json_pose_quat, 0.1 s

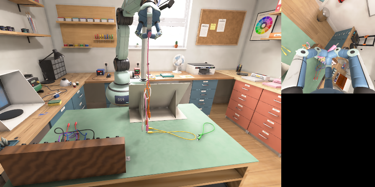R 632 114 1361, 68 -12 -72, 20 -91 35, 1, tips 0 -9 133, 6 3 129, -8 6 133. Base. Camera 1138 15 1339, -92 13 -38, 13 99 1
{"arm": {"position": [0.632, 0.114, 1.361], "rotation": [0.129, 0.913, 0.161, 0.351], "gripper": 0.001, "thumb": [0.000, -0.009, 0.133], "index": [0.006, 0.003, 0.129], "middle": [-0.008, 0.006, 0.133]}, "base": [0.000, 0.000, 0.000]}

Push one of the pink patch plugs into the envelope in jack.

{"arm": {"gripper": 0.000, "thumb": [0.000, -0.004, 0.129], "index": [0.004, 0.002, 0.129], "middle": [-0.001, 0.000, 0.128]}}
